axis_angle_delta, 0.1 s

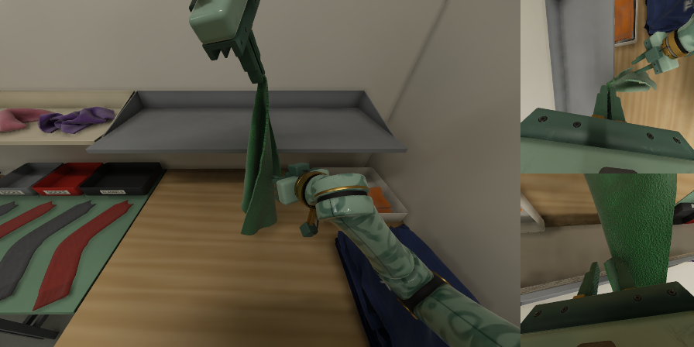R 485 -57 305, 80 32 -50, -37 93 0, 30. L 479 6 550, 48 -32 -82, -80 22 -55, 3. Base. Head 0 40. Camera 142 0 610, 76 0 -64, 0 -100 0

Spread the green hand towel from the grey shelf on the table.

left position: 0.0 0.0 0.0; rotation: -0.60 0.24 0.76 0.1; gripper: 0.0
base: 0.0 0.0 0.0
